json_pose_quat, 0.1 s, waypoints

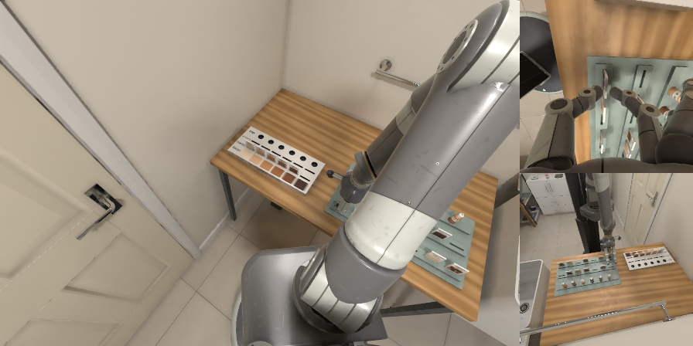R 378 -208 92, 8 -7 -99, 77 -63 11, 10, tips 0 -18 176, 30 124 157, 0 16 178, -30 124 157. Base. Camera 9 151 894, 55 -5 -84, -9 -100 0
{"arm": {"position": [0.378, -0.208, 0.092], "rotation": [0.050, 0.901, 0.430, 0.023], "gripper": 0.010, "thumb": [0.000, -0.018, 0.176], "index": [0.030, 0.124, 0.157], "middle": [0.000, 0.016, 0.178], "ring": [-0.030, 0.124, 0.157]}, "base": [0.000, 0.000, 0.000]}

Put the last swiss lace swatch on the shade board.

{"arm": {"position": [0.378, -0.209, 0.076], "rotation": [0.054, 0.903, 0.425, 0.027], "thumb": [0.000, -0.018, 0.175], "middle": [0.000, 0.014, 0.178]}, "base": [0.000, 0.000, -0.001]}
